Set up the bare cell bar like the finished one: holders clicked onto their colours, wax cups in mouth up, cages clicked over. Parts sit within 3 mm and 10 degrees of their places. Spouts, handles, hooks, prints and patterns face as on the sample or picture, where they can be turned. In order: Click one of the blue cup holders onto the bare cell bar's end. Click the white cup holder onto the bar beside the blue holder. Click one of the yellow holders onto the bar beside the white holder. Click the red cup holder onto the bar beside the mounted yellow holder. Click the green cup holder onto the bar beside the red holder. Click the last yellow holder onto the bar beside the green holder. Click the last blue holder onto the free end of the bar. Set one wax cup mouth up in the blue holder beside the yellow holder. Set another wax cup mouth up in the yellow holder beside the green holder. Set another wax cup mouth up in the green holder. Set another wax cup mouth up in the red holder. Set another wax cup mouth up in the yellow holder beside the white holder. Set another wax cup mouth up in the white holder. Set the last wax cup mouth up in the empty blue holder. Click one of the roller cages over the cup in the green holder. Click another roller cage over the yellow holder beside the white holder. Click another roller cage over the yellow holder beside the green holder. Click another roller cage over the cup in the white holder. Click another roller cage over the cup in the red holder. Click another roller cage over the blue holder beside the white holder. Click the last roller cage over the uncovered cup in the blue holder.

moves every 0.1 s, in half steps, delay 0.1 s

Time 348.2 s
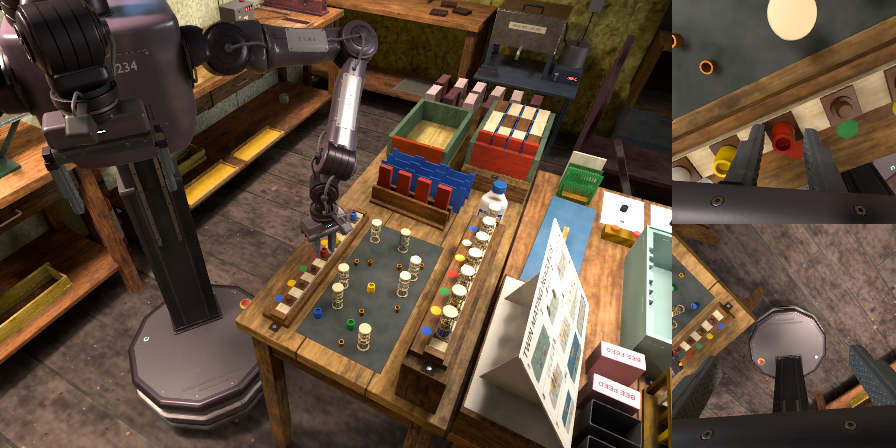C542 R430594364500600500410500456110e355512405 L497703443500600500415500448032e512589502

L513434453500506500500
L522442429500510500500
L529460414500514500500e511550445
L530478405500514500500
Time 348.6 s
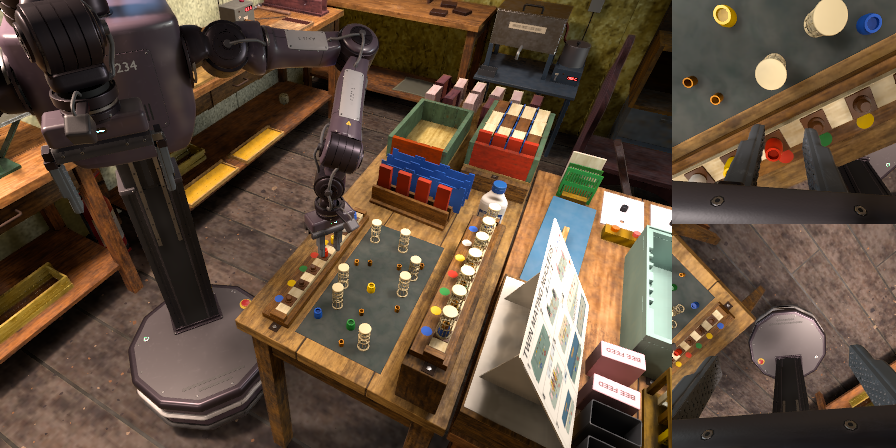C542 R430594364500600500410500456110e355512405 L501692431500600500412499453032e513591499

L532494402499516498500
L530508405502516499500e505548411
L528516405502516499500e504526403
L529532412499514498500e501514404
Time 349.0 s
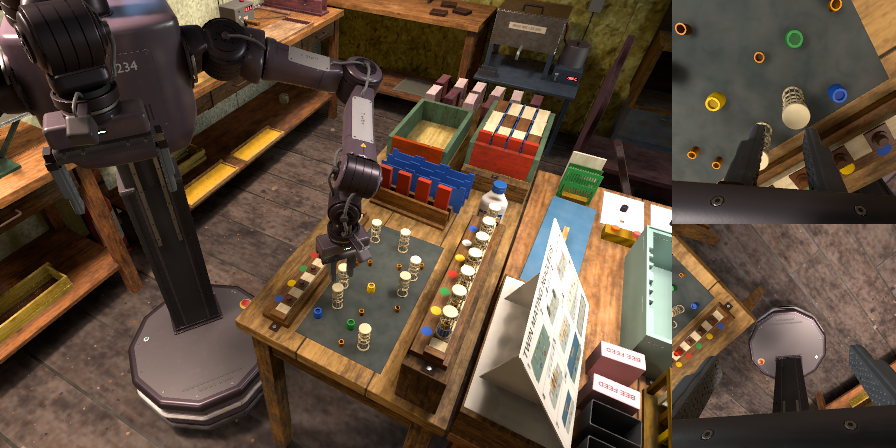C542 R431594364500600500410500456110e355511405 L509692409499600501407499464032e515603482

L524548424499510498500e492520416
L517556445499506498500
L508558470499504498500
L502544489497502499500
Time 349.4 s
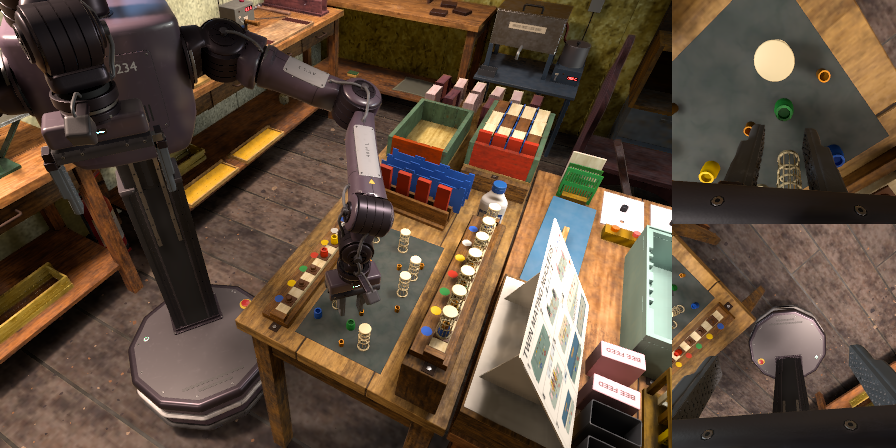C542 R430594363500600500410500456110e355512405 L514703394500600501404500471032e513607464

L500526500
L499510503
L497502503
hold
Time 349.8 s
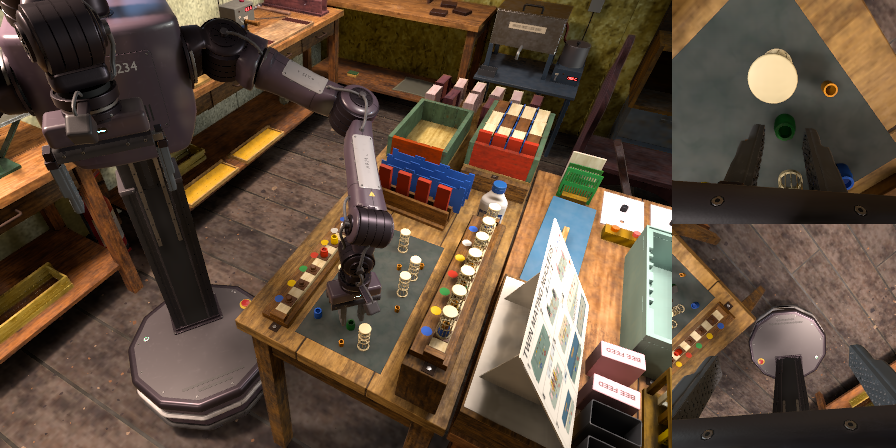C542 R430594364500600500410500456110e355512405 L514708393500600500404500471032e512610462

hold
L498510501
L496522501
L494524502
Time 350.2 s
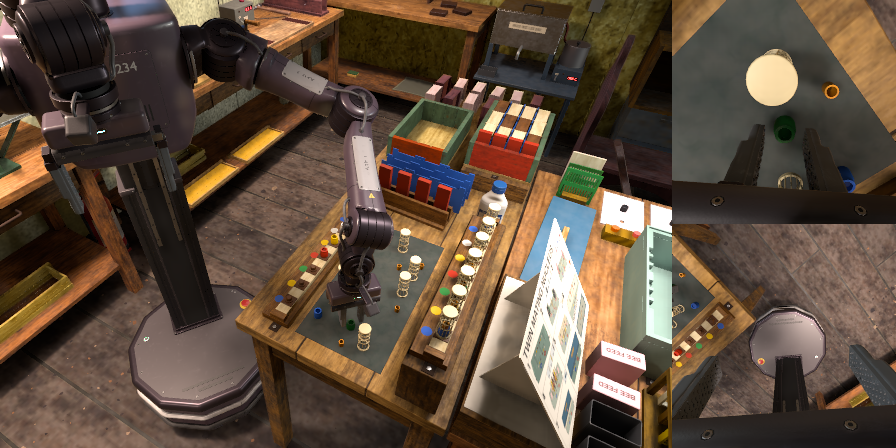C542 R430594364500600500410500456110e355512405 L514710393500600500404500471032e512611461

L496520501500500500477
L498512501
L498504501
L498500501
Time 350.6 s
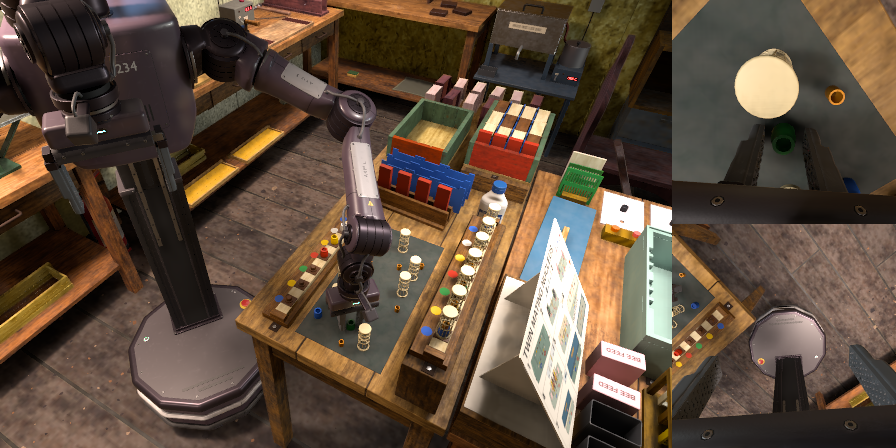C542 R430594364500600500410500456110e355512405 L514714393500600500404500471028e510613460

hold
hold
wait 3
L496484501
L496468501
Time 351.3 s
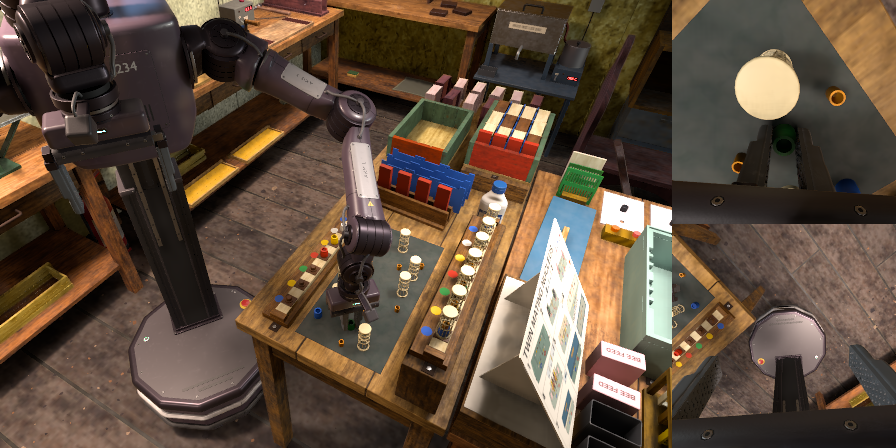C542 R430594364500600500410500456110e355512405 L514714393500600500404500471020e511612461

L497442503
L493420509
L482420527
L468434549
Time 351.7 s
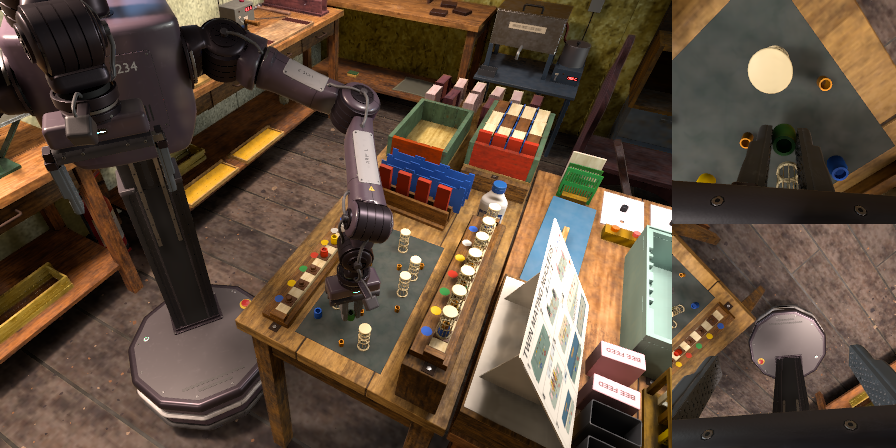C542 R430594364500600500410500456110e355512405 L513702394500600500404500471020e513608464

L455456571e512468559
L445480585
L442498590
L441512593
